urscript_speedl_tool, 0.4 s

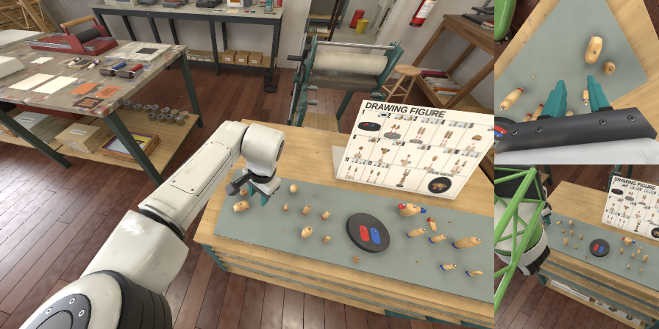R 37 477 248, 0 100 0, -72 0 69, 37. Base. Camera 1422, 0 79 62, 100 0 0

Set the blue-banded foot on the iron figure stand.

speedl(in_tool([-0.188, 0.022, 0.059, -0.01, -0.01, 0.35]), a=5)
rq_move(153)
set_base([0.000, 0.000, 0.000])
